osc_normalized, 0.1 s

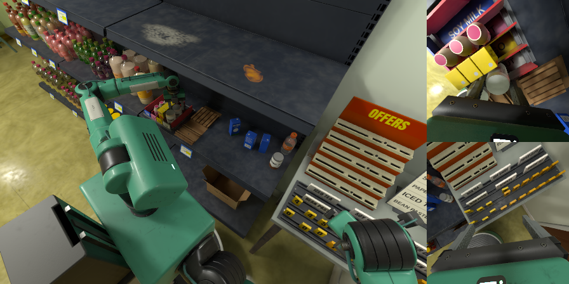R 357 -409 372, 41 -9 -91, -21 -98 0, 110. L 498 497 83, 0 0 -100, 82 -57 0, 55. Base. Camera 39 -248 916, 43 41 -81, 71 -70 2

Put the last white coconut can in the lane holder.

[0.000, 0.000, 0.000, 0.000, 0.000, 0.000, -1.00, -0.003, 0.003, 0.088, 0.000, 0.000, 0.000, 0.00, 0.000, 0.000, 0.000]
